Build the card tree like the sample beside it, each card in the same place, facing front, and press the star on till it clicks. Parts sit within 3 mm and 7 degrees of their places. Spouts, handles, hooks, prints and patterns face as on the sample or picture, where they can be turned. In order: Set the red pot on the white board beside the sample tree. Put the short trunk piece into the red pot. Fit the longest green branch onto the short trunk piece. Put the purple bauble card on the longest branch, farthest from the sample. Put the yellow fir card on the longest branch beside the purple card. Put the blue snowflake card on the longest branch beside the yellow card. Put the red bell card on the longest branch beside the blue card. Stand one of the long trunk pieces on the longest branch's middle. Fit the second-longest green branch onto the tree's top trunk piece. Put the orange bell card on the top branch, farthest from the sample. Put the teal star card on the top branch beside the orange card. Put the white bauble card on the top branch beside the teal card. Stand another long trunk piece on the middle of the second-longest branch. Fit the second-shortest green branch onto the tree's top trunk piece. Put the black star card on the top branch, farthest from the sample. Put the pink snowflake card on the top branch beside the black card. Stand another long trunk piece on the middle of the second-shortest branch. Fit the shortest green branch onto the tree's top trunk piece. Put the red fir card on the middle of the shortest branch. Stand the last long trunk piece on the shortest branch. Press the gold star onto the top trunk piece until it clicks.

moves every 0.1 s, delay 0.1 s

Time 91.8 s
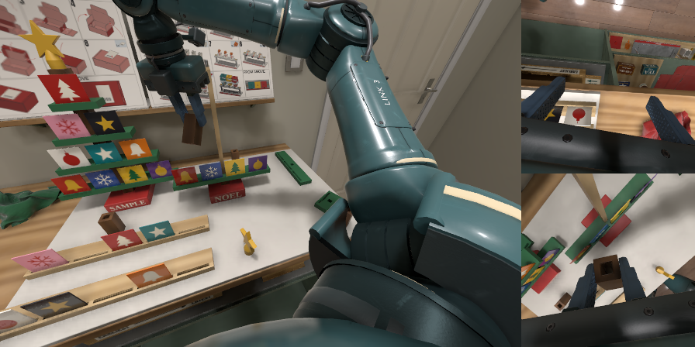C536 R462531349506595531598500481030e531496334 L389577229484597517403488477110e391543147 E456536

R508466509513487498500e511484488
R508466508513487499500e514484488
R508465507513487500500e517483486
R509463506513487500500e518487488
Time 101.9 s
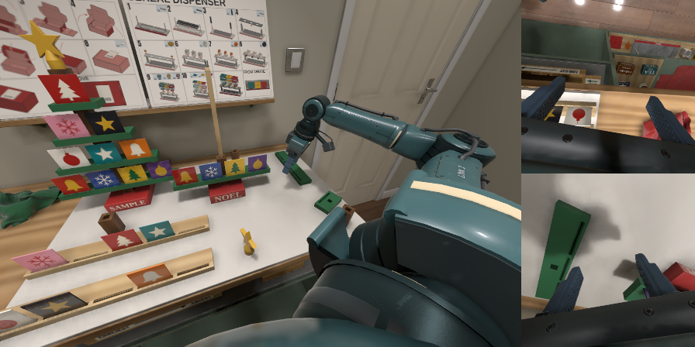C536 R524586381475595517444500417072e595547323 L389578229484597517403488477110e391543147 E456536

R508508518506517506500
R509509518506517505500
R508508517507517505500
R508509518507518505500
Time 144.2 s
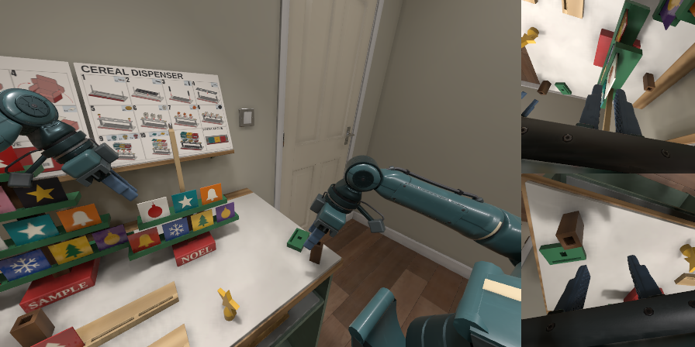C522 R534583342459589519456499410052e616560288 L420552336535589529437499577018e393535250 E465522

R530512511508502514500e506530450 L477506448497484503500
R524516507507502513500e501528456 L481512447496484503500
R518517504506501510500e498522466 L485516447496484502500
R510512502503501505500 L487520447495484502500
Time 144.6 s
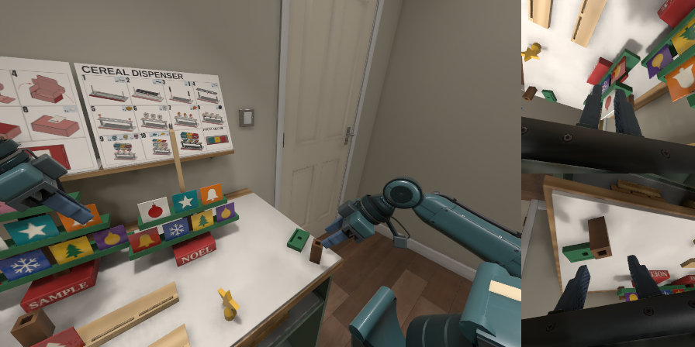C522 R544587346444578529454500411052e617569273 L413554317524592532422499563018e382538235 E465522

R504505501501501502500 L487522448495485502500
L486523448495485502500e486506452
R500500500 L485523448494484502500
L484522448494484501500
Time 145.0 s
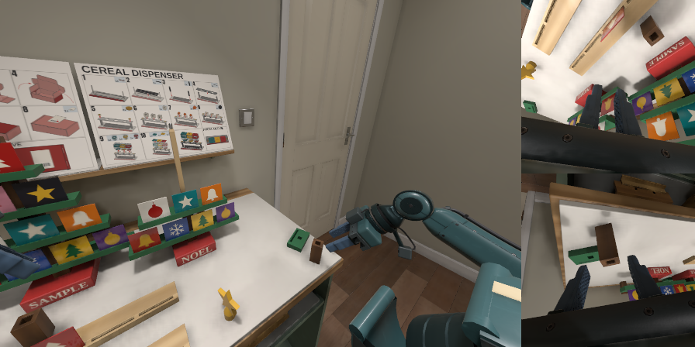C522 R547590347441574531453500412052e617572268 L406564292512594531408499540018e373543209 E465522

L484523449494485501500
L483523448494485501500
L483522449494485501500
L483521449495485501500
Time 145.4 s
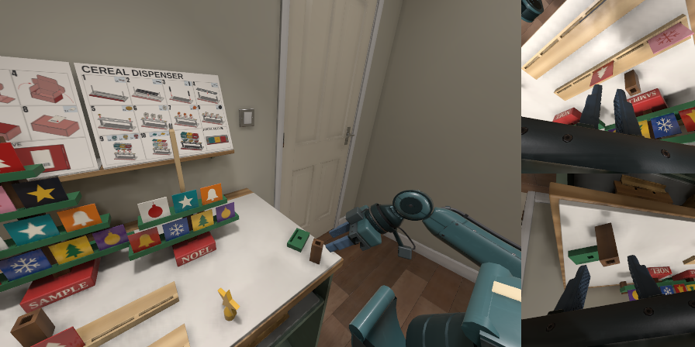C522 R547590347441574531453500412052e617572268 L399574270504597525402500518018e373546187 E465522

L483521449496485500500
L484519454497486500500
L487515462497488500500
L493509477498493500500
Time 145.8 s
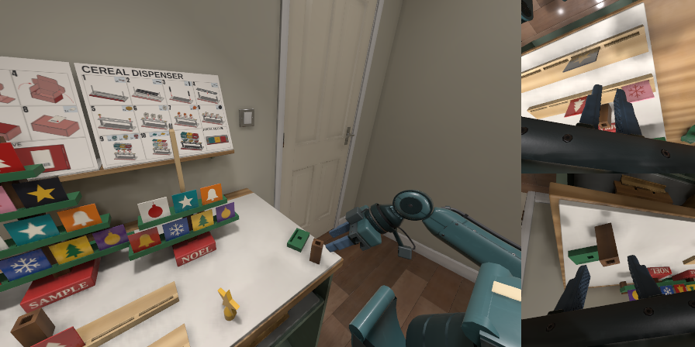C522 R547590347441574531453500412052e617572268 L393582250499598521400500497018e379547165 E465522

hold
hold
hold
R492506504501499500500 L499500500
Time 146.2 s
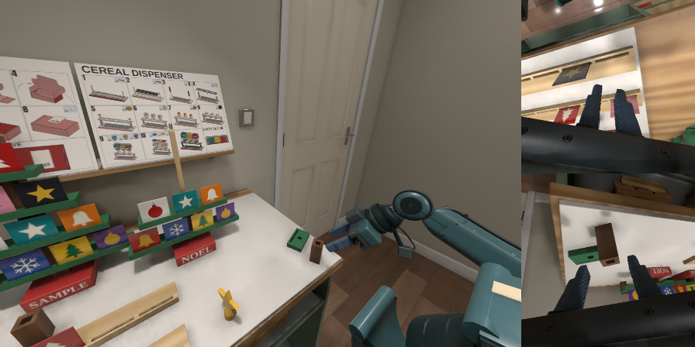C522 R547590347441574531453500412052e617572268 L392583246499598520400500493018e380547163 E465522

R485512507501498501500
R483516509
R485517508
R489515506
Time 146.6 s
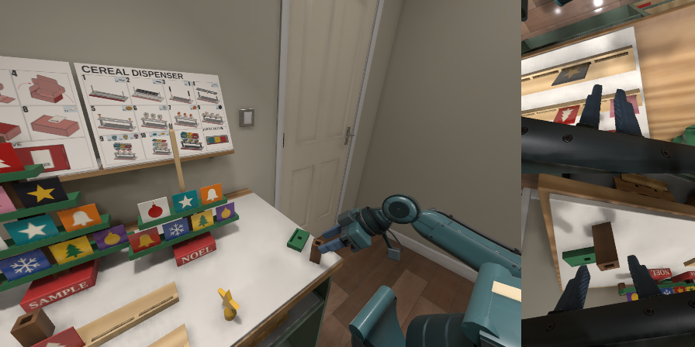C522 R542594349440573531455500411052e617571272 L392583246499598519400500493018e380547163 E465522

R492511504e499501506
R496505502
R499501501501500500500
hold
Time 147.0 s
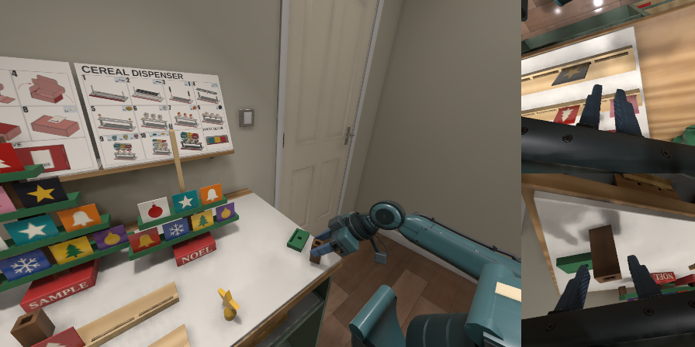C522 R538599351440573531455500411052e617570275 L392584246499598519400500493018e380547163 E465522

R500500500500500500460
R500500500500500500460
R500500500500500500460
hold
hold
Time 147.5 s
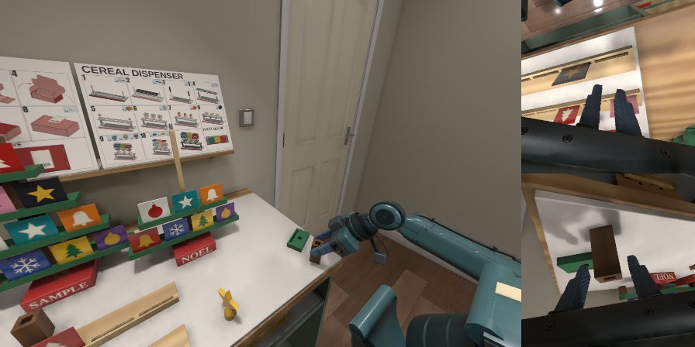C522 R538599351440573531455501411043e617570275 L392584246499598519400500493018e380547163 E465522

R500500500500500500460
R500500500500500500467
hold
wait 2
R497484500500501500500
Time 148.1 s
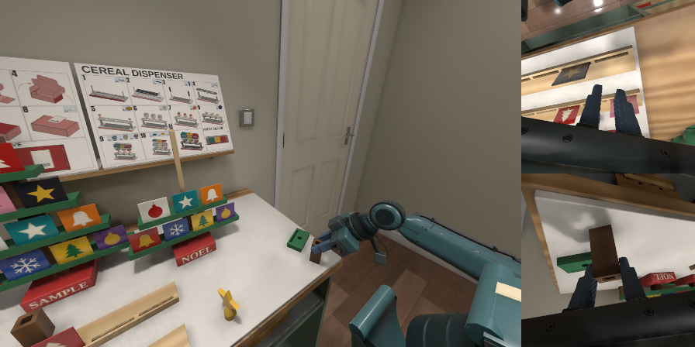C522 R538599351440573531455501411030e617570275 L392584246499598519400500493018e380547163 E465522

R493467501500503500500
R487456501500504500500e498492520
R481453501500504500500e497490527
R478452501500505500500e495485533
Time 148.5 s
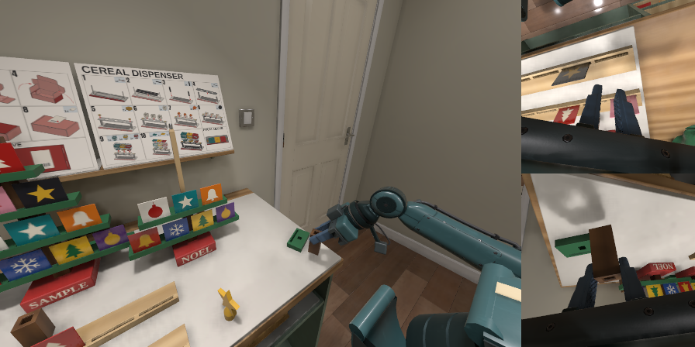C522 R535588351441573533452501413030e617568279 L392584246499598519400500493018e380547163 E465522

R475452501500505500500e493480537
R473452501500505501500e489474539
R472454502500505501500e487472539
R471455502500505500500
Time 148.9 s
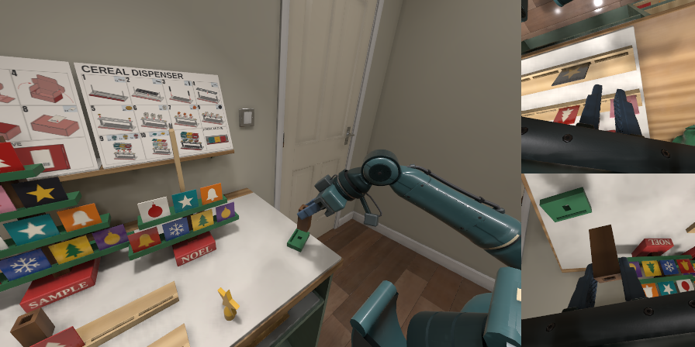C522 R524565351444574538444501417030e612556298 L392583246499598519400500493018e380547163 E465522

R470456502500505500500
R469456502500505500500
R468457503500505501500
R467458503500505501500e471459527
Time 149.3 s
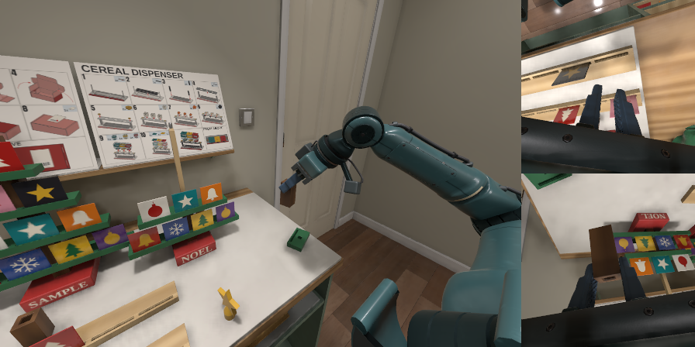C522 R511545352447574542438501421030e602541314 L392583246499598519400500493018e380547163 E465522

R466458503500505500500
R466460503500505500500
R464462503500505500500
R463462503500505500500
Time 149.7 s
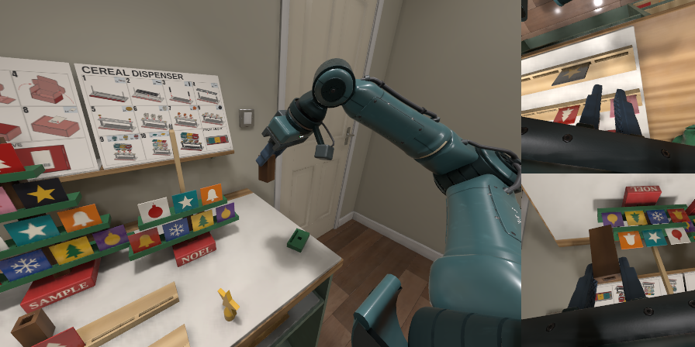C522 R497528353451574546432500426030e587524323 L392584246499598519400500493018e380547163 E465522

R462463503500504500500e460463508
R461465503500504501500e459464503
R459466503501505501500
R458468502501505500500
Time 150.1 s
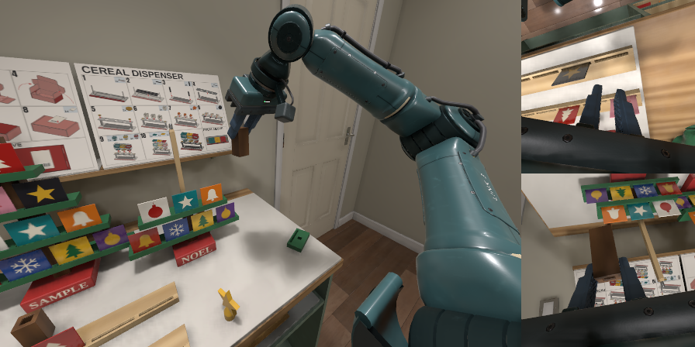C522 R481513354454574548427500431030e568508325 L392584246499598519400500493018e380547163 E465522

R457470502500505500500
R456472504500505500500
R454475506500505500500
R454481510500505500500
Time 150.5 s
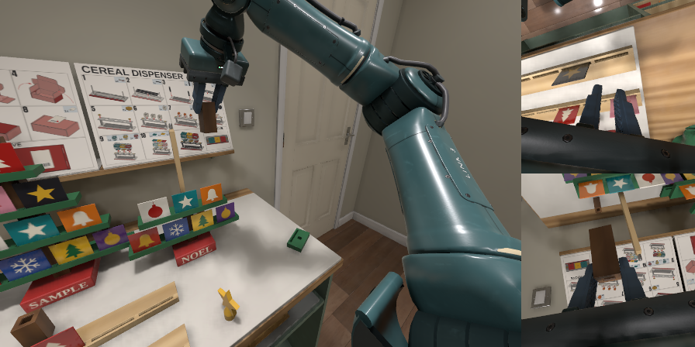C522 R462500355458575552422500437030e546497323 L392583246498598519400500493018e380547163 E465522

R455487514501505501500
R460496518501505501500e453495487
R468502518501504500500
R482502512
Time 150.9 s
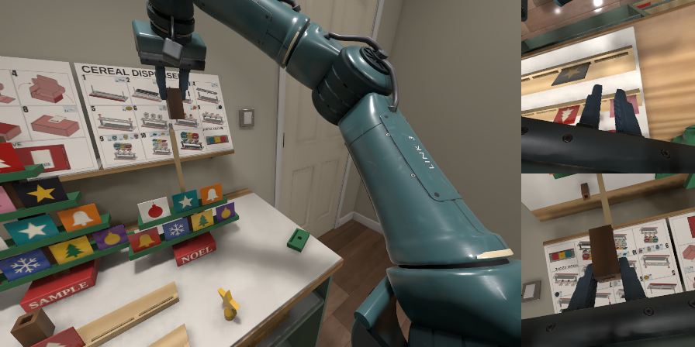C522 R444495361462575555418500443030e525495317 L392583246499598519400500493018e380547163 E465522

hold
R501500501500500501500
R501500501
L500500500
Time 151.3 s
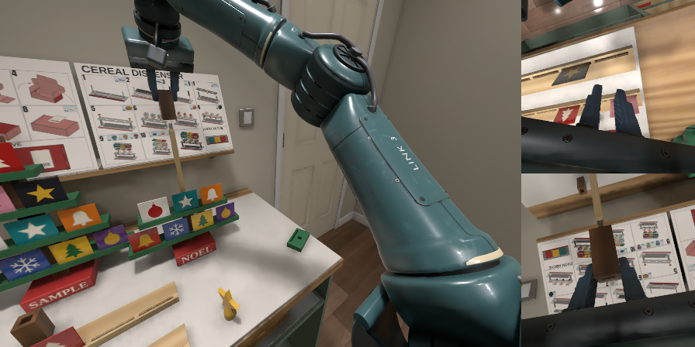C522 R441495363462574555417500444030e523495317 L392583246499598519400500493018e380547163 E465522

hold
hold
R500503501
R499505502501500499500
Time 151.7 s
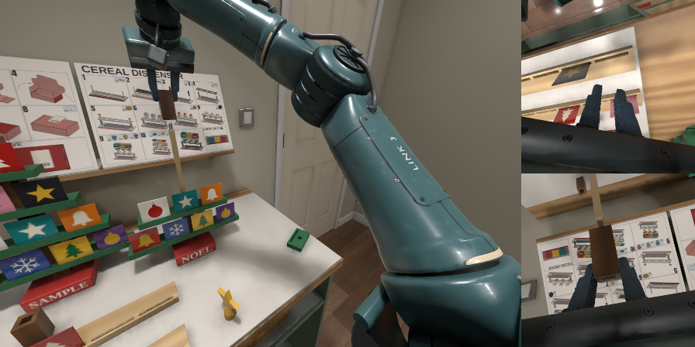C522 R441496363462574555417500444030e523496317 L392583246499598519400500493018e380547163 E465522

R499507502
R499507500
R500507500
R500506500
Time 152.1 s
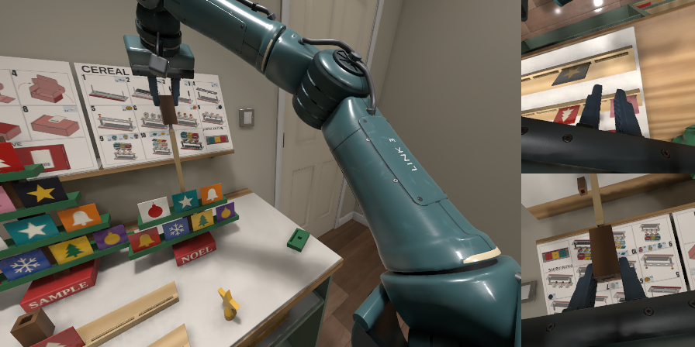C522 R440499363463574556417501444030e524497318 L392583246499598519400500493018e380547163 E465522

R500504500
hold
hold
hold
R500506500
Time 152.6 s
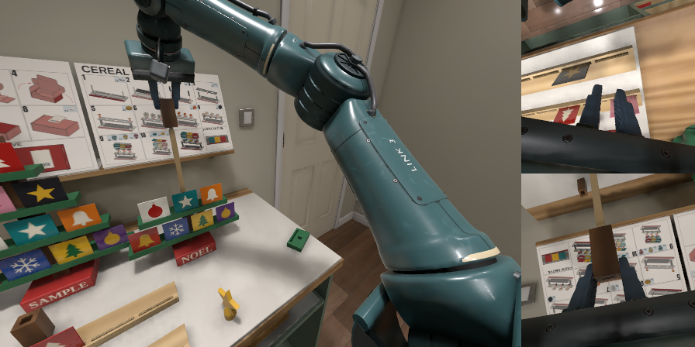C522 R440500363463574556417501444030e524497319 L392583246499598519400500493018e380547163 E465522

R500513500
R500521500
R500527500
R500536500e514510512
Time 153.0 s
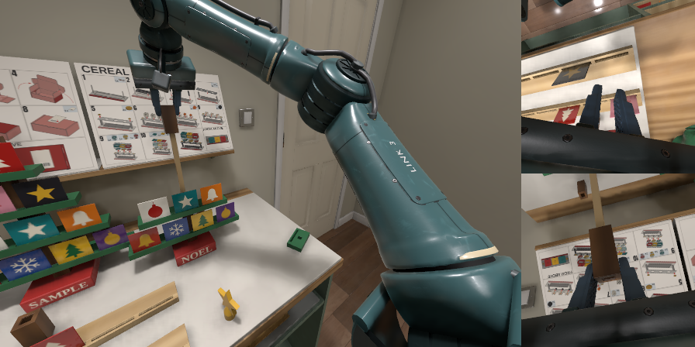C522 R440507363463574556417501444030e528500323 L392583246499598519400500493018e380547163 E465522

R500543500e515512513
R500546500e513514513
R500546500e511515512
R500547500e509516511
